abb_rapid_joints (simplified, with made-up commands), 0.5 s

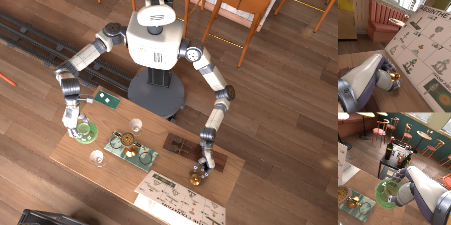R joints 90 31 -42 82 58 -102 51, 649 -195 1111, 6 29 -96, 98 -20 0, 47, tips 15 15 124, 24 77 125, 6 78 125, -10 43 56, -22 41 51. L joints 21 45 -12 99 20 -52 98, 674 390 810, 69 -45 -57, -54 -84 0, 16, tips 15 -25 124, 15 -69 125, 7 -43 74, -10 -40 66, -22 -39 59. Torso joints 545. Base. Camera 987 220 2407, -36 -4 -93, -21 98 5
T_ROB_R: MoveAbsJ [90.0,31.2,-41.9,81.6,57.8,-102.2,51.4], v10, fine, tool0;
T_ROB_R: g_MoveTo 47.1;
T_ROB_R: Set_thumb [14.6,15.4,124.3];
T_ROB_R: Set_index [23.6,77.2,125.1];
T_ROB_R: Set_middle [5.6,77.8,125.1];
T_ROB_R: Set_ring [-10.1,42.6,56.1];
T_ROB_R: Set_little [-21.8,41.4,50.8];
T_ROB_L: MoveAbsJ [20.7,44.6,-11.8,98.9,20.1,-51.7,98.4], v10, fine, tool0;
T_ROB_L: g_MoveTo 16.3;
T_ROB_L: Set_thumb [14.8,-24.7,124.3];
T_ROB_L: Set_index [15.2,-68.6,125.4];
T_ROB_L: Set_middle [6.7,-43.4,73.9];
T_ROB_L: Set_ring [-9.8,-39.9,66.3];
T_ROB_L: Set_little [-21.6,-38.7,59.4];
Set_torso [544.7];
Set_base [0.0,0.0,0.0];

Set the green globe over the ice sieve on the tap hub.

T_ROB_R: MoveAbsJ [97.0,18.5,-42.9,73.0,63.1,-101.4,44.5], v300, fine, tool0;
T_ROB_R: g_MoveTo 32.3;
T_ROB_R: Set_thumb [17.9,51.3,114.1];
T_ROB_R: Set_index [21.8,58.7,121.2];
T_ROB_R: Set_middle [5.4,59.1,119.3];
T_ROB_R: Set_ring [-10.6,42.2,56.6];
T_ROB_R: Set_little [-21.4,41.4,50.8];
T_ROB_L: MoveAbsJ [20.7,44.7,-11.8,99.0,20.2,-51.7,98.4], v10, fine, tool0;
T_ROB_L: g_MoveTo 16.1;
T_ROB_L: Set_thumb [15.0,-24.7,124.3];
T_ROB_L: Set_index [15.1,-68.8,125.4];
T_ROB_L: Set_ring [-9.9,-39.8,66.3];
T_ROB_L: Set_little [-21.3,-38.7,59.4];
